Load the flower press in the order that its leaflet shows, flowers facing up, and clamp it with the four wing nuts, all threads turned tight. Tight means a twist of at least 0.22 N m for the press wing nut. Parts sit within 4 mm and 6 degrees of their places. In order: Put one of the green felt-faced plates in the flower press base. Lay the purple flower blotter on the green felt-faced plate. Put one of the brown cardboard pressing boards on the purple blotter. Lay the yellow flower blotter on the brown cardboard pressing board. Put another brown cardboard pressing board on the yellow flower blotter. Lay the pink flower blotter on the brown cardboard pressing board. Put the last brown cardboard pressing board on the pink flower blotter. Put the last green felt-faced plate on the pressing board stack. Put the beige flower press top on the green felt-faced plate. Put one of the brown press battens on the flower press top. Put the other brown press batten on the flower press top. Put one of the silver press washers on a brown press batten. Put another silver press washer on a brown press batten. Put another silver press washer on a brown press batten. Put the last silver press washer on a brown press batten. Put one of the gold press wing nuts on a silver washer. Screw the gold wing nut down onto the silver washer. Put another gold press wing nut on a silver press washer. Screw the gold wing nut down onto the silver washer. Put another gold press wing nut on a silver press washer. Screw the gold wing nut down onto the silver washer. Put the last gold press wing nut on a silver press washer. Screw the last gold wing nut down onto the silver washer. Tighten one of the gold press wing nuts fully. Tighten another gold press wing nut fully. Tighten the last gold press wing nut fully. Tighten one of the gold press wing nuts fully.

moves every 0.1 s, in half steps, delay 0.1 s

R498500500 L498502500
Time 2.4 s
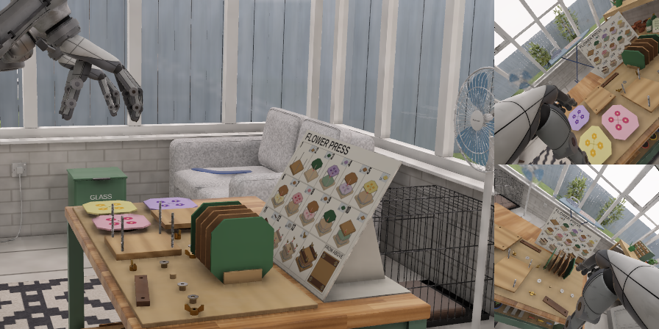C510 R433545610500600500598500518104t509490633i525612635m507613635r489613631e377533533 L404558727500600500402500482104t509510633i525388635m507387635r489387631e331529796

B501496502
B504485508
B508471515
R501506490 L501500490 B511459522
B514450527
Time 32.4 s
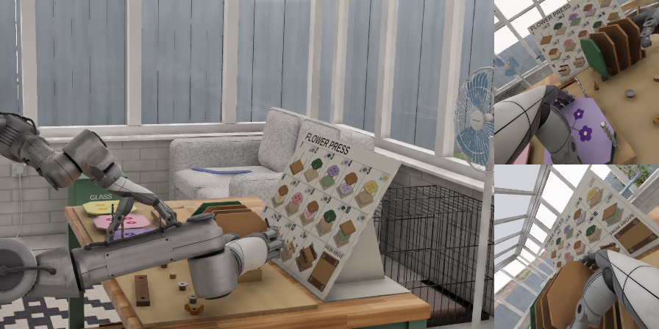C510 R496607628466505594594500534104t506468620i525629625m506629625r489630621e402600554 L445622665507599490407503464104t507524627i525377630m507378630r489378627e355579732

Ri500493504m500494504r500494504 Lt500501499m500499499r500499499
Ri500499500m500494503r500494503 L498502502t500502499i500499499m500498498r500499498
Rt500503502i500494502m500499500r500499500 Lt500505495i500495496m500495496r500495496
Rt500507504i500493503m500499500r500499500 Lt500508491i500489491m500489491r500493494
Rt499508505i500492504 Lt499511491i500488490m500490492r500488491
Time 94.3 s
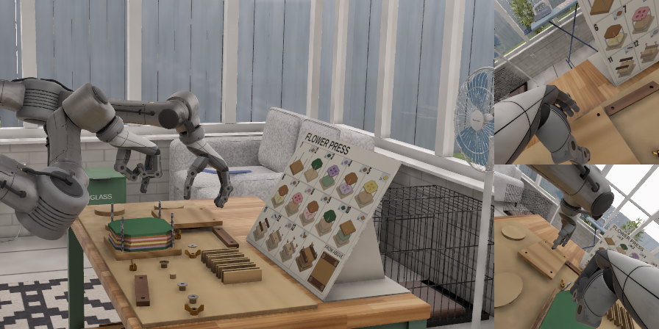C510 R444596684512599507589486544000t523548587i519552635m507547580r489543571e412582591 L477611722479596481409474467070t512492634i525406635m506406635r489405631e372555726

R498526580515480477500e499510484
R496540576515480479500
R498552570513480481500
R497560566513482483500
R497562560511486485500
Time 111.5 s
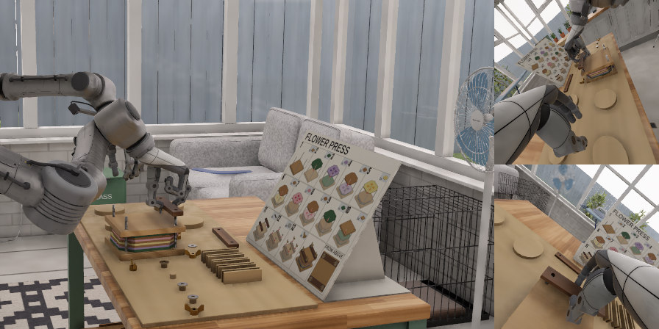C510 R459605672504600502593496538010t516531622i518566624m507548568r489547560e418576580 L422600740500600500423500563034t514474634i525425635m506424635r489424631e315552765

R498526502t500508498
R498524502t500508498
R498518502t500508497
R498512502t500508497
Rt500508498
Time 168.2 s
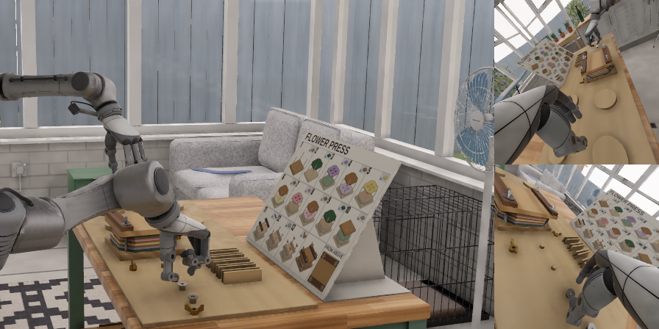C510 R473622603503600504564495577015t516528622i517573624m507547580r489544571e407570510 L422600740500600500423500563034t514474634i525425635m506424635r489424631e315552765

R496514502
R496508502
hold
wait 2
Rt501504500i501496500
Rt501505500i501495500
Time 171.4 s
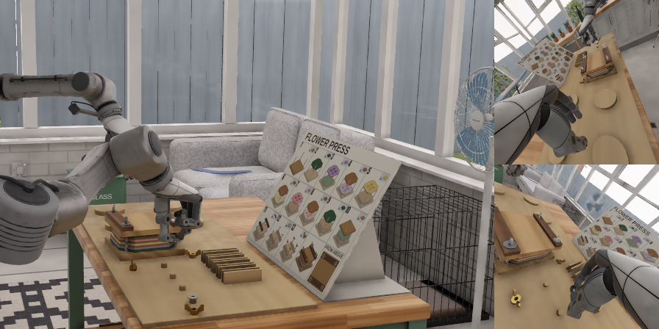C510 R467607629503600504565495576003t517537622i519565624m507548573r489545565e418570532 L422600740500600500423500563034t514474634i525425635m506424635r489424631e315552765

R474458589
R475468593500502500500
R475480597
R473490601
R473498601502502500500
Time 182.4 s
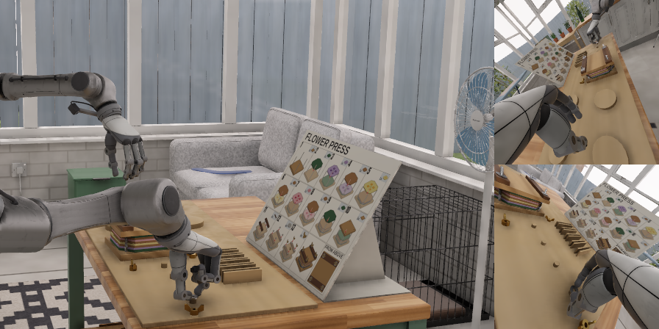C510 R479624586504600504564494577002t517537623i518564624m507547573r489544565e403565502 L422600740500600500423500563034t514474634i525425635m506424635r489424631e315552765

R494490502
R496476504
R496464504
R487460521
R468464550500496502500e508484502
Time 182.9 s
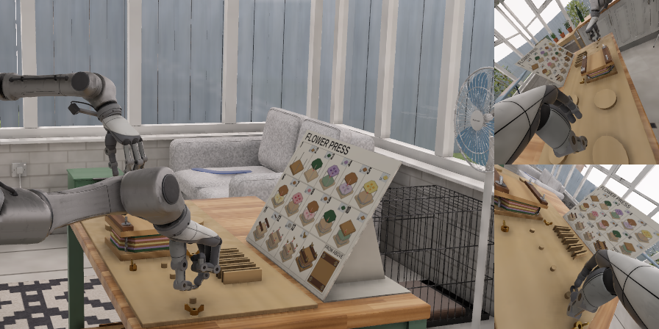C510 R478617587504600504564494577003t517537623i519564624m507548572r489545564e404562501 L422600740500600500423500563034t514474634i525425635m506424635r489424631e315552765

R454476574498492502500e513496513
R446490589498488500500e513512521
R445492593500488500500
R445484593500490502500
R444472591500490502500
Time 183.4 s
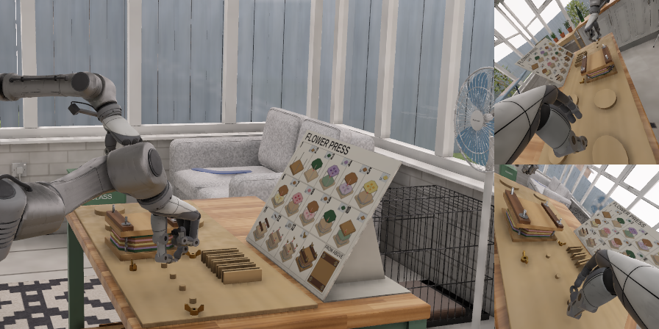C510 R465612610503600504557495582000t518540622i519561623m507548572r489545564e410566512 L422600740500600500423500563034t514474634i525425635m506424635r489424631e315552765

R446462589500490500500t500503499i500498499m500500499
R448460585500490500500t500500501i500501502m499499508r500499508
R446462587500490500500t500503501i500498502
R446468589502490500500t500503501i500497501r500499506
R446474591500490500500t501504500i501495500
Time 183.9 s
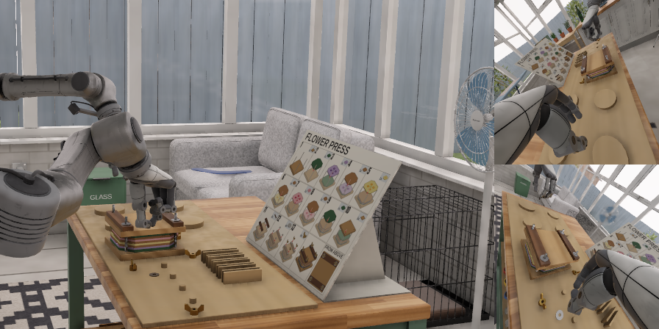C510 R452602633503600505550494587000t518544623i519559624m506546579r489544571e418568528 L422600740500600500423500563034t514474634i525425635m506424635r489424631e315552765

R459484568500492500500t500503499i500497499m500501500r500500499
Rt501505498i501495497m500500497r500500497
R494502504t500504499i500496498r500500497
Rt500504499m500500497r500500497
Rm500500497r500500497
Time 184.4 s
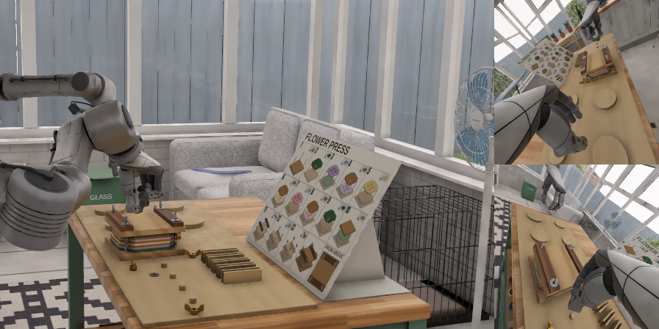C510 R447600641503600505547494588000t519545623i519557624m506547577r490544568e420569536 L422600740500600500423500563034t514474634i525425635m506424635r489424631e315552765

Rr500501498
R498500502m500500498r500501498 L496502504
R503494490500504500500t500499499i500501499m501500500r500501500
R511490475500508500500t498490500i499509500m500500502r500499503
R522504455498516500500t497484500i498515500m500500506r500499505
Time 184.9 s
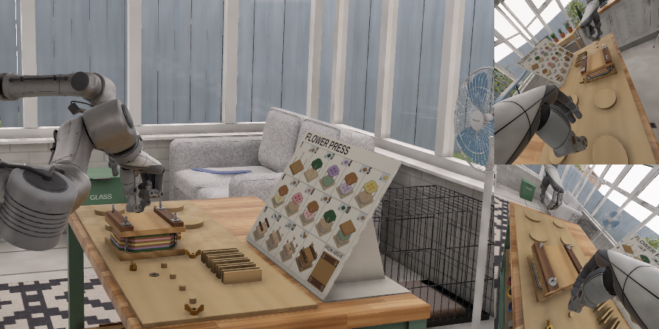C510 R448598639503600505549494587000t518542622i519560624m507547575r490544567e420568533 L422600740500600500423500563034t514474634i525425635m506424635r489424631e315552765

R533526438498522500500i498514500
R537546434496522500500t499492500m500500502 L498502502
R533558440496520502500m500500501r500500501
R520564463498512500500
R507566486500506498500
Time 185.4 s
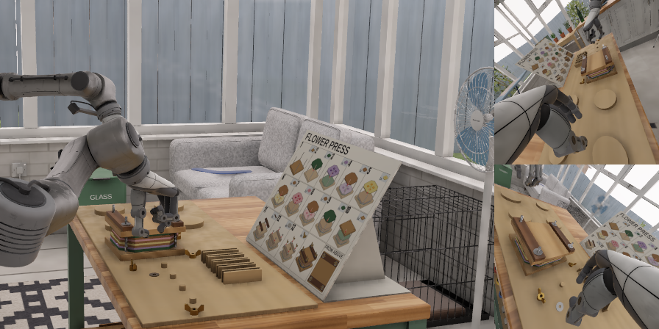C510 R457610623502600503563496577015t516529623i517574624m507547580r490544571e413573523 L422599740500600500423500563034t514474634i525425635m506424635r489424631e315552765

R498560498i500499500
R496548502
R496528502
hold
hold
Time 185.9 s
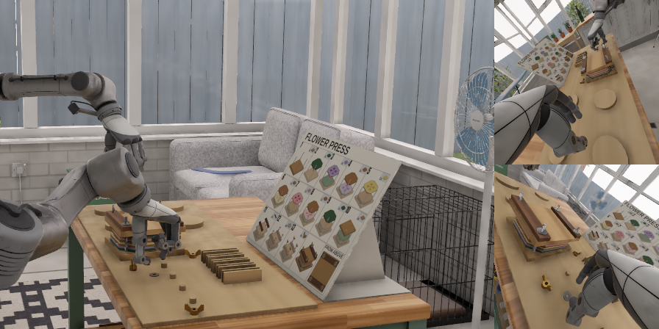C510 R457620623503600503564496577015t516529623i517573624m507547580r489544571e410579523 L422600740500600500423500563034t514474634i525425635m506424635r489424631e315552765

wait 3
R498502502
hold
hold
R498516504498500502500
R498530504
R496530502
R496522502
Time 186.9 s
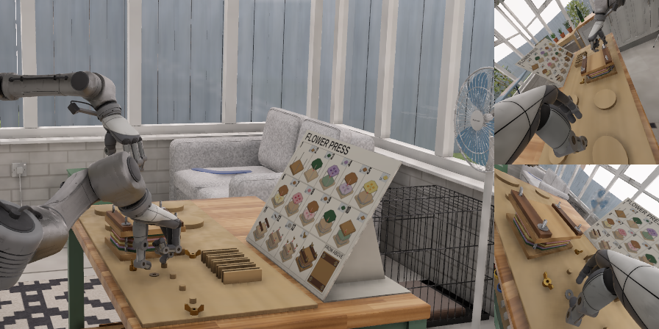C510 R457624623502600502564497577015t516529623i517573624m507547580r489544571e409580523 L422600740500600500423500563034t514474634i525425635m506424635r489424631e315552765

R498518502
R498516502 L498502502
R496510502
hold
hold
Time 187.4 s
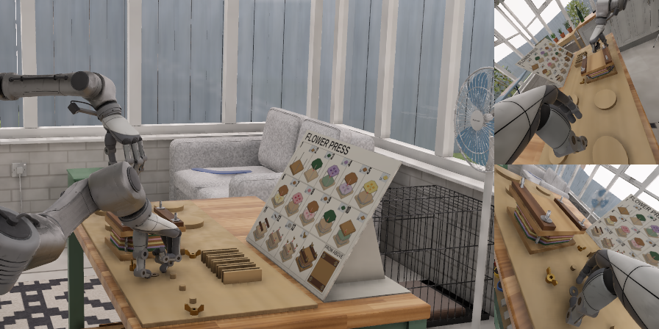C510 R457627623502600502564497576015t516529622i517573624m507547580r489544571e408582524 L422599740500600500423500563034t514474634i525425635m506424635r489424631e315552765

Rt501503500i501496500
Rt501505500i501495500
R496504502
Rt501505500i501495500
Rt501505500i501495500
Ri501495500
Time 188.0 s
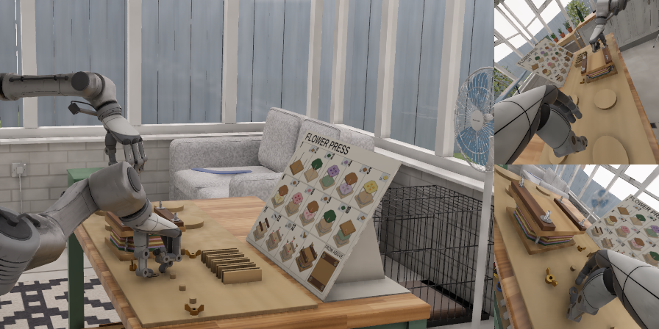C510 R458627623502600502564497576007t517535622i519569624m507547580r489544571e408582524 L422600740500600500423500563034t514474634i525425635m506424635r489424631e315552765

Rt501504500i500494500
Rt501504500i500494500
Rt501504500i500494499
R496506500t500501500i500498499
Rt500504498i501495497m500500498r500500499
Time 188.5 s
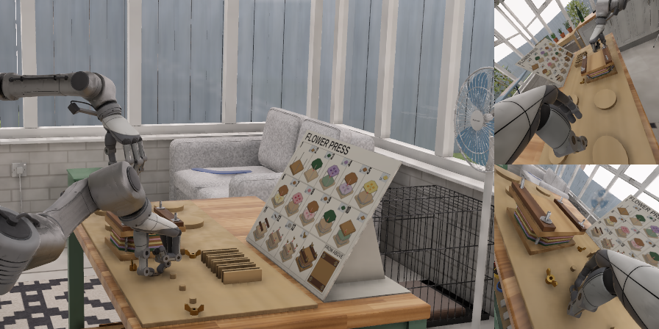C510 R457627623502600503564497576002t518538623i518566624m507547580r489544571e408582524 L422600740500600500423500563034t514474634i525425635m506424635r489424631e315552765

Rt500504498m500500496r500500497
hold
Rm500500497r500500497
Rt500504499m500500497r500500497
Rm500500497r500500497
hold
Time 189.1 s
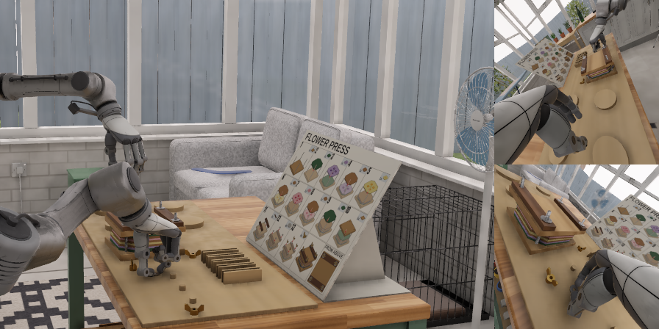C510 R457627623502600502564497576002t518538622i518566624m507547575r490544566e408582524 L422599740500600500423500563034t514474634i525425635m506424635r489424631e315552765

R496500500i501495499m500501498r500501498
R496490500
R496474502
R496458502
R498440502i500496498m500500501r500500501
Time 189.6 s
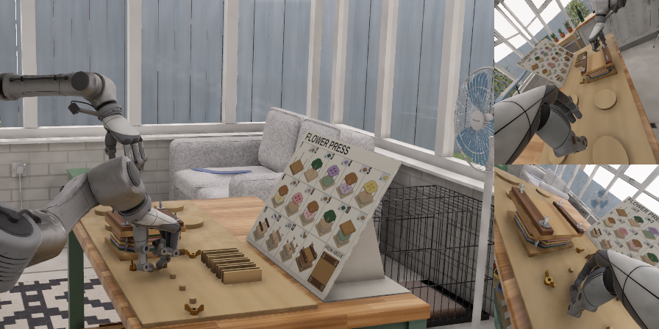C510 R457622623502600502564497576002t518538622i519565624m507548572r490545564e409579523 L422599740500600500423500563034t514474634i525425635m506424635r489424631e315552765

R496422506e517446471
R487418521500498502500
R470424548
R458438572498496500500
R450454587498494500500
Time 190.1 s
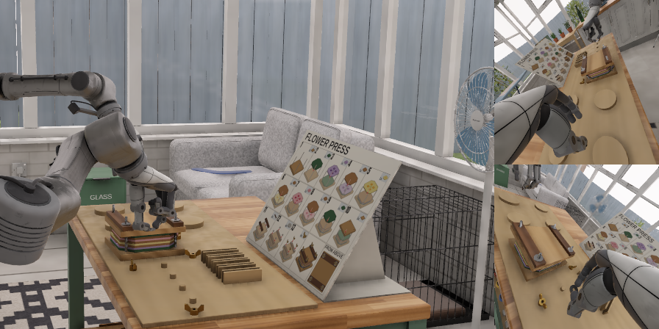C510 R452601631502600502563497577002t518538622i518565624m507548573r489545565e418570530 L422599740500600500423500563034t514474634i525425635m506424635r489424631e315552765

R447472593
R445490595498496502500
R443500597498494500500
R443502597500494500500
R443502595500496500500
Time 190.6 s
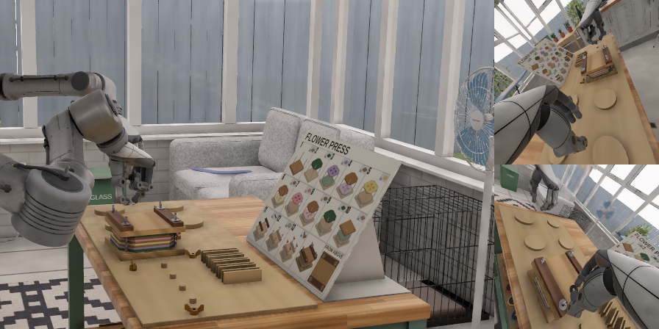C510 R438598657501600501559498580002t518538622i518565624m507548573r489545565e422572555 L422600740500600500423500563034t514474634i525425635m506424635r489424631e315552765

R445502595500496500500e501502554
R454512578500496500500
R470528548
R485532521
hold
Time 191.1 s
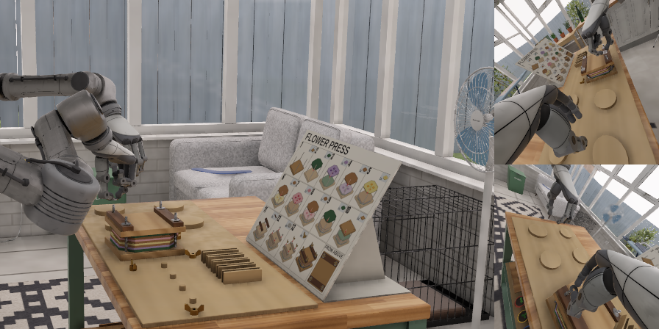C510 R428602674501600501557499582002t518538622i518565624m507548573r489545565e421575571 L422600740500600500423500563034t514474634i525425635m506424635r489424631e315552765

R498506502
hold
hold
hold
R498504500502500500500
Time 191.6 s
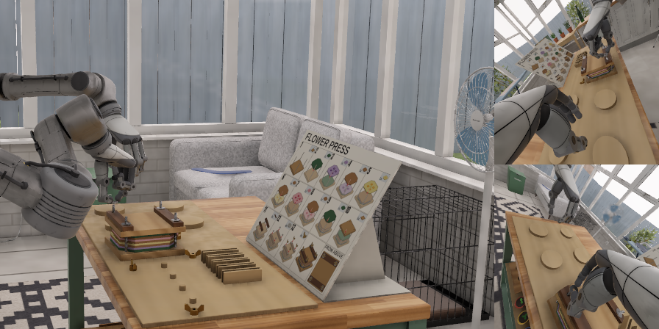C510 R428602674501600501557498582002t518538622i518565624m507548573r489545565e421575571 L422600740500600500423500563034t514474634i525425635m506424635r489424631e315552765

R498506500504500502500
R498508500
R498512502
R498518502
R498522502
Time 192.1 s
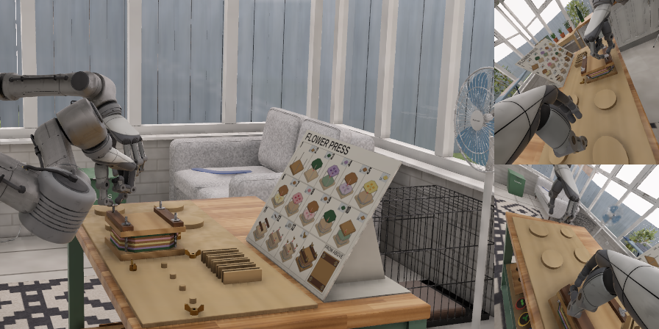C510 R428605673500600503557497582002t518538622i518565624m507548573r489545565e420578570 L422599740500600500423500563034t514474634i525425635m506424635r489424631e315552765

R498520502
R498514502
hold
R496504502
hold
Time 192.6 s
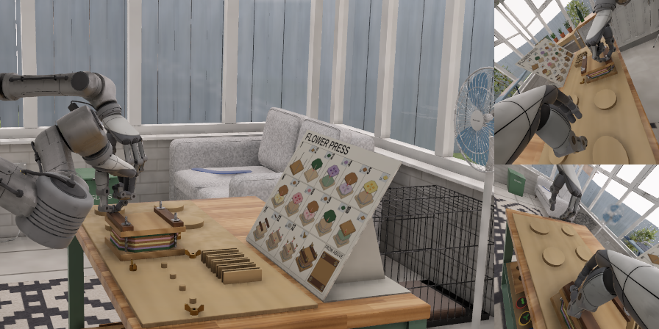C510 R428608673500600503557497582002t518538623i518565624m507548573r489545565e419579570 L422599740500600500423500563034t514474634i525425635m506424635r489424631e315552765

hold
Rt500503499i500497499
Rt500501500i500499500
Rt500499500i500501500
hold
Rt500498500i500502500
hold
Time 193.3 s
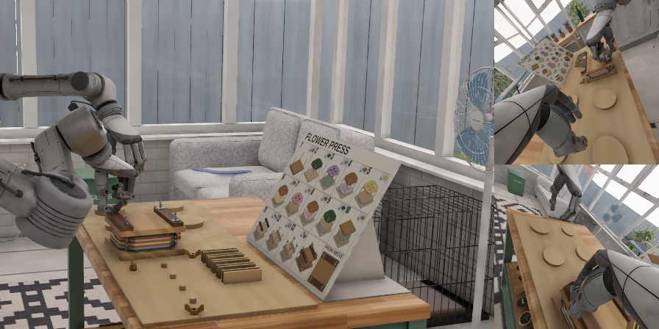C510 R428608673500600503557497582004t517537623i518567624m507548573r489545565e419579570 L422600740500600500423500563034t514474634i525425635m506424635r489424631e315552765

Rt499497500i499504500
Rt499493500i499508500m500500502r500500502
Rt499492500i499509500m500499504r500499504
Ri499504500m500499505r500499505
Ri500499500m500500504
Rm500500503r500500502
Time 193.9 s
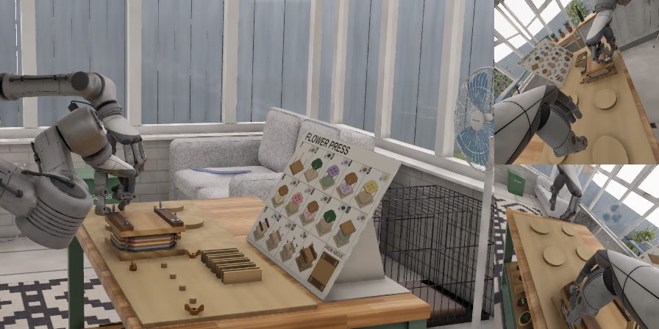C510 R428608673500600503557497582016t516529623i517575624m507547578r490544570e419579570 L422600740500600500423500563034t514474634i525425635m506424635r489424631e315552765

hold
Rr500500501
R498498502
R498478502
R498460502
R498456502
